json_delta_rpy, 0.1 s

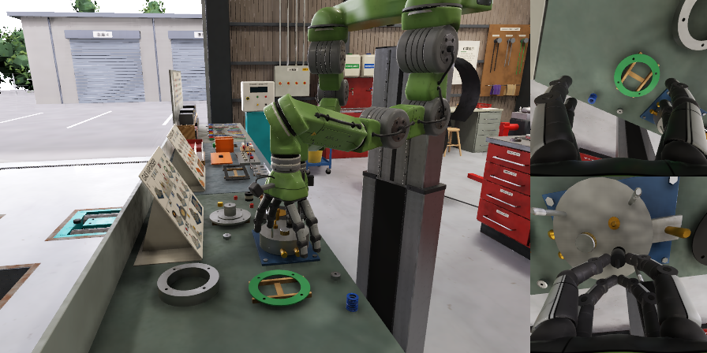R 331 -19 91, 0 0 -100, -47 -88 0, 17, tips 18 -17 146, 18 16 147, -18 4 146, -18 -7 146. L 538 239 184, 0 -1 -100, 15 -99 1, 126, tips 18 74 147, 18 -74 147, -18 -74 147, -18 74 147. Base. Camera 923 827 519, -48 -83 -28, -87 50 -1

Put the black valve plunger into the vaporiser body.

{"right": {"position": {"x": 0.2, "y": 0.1, "z": -1.3}, "grip": 0.01}}
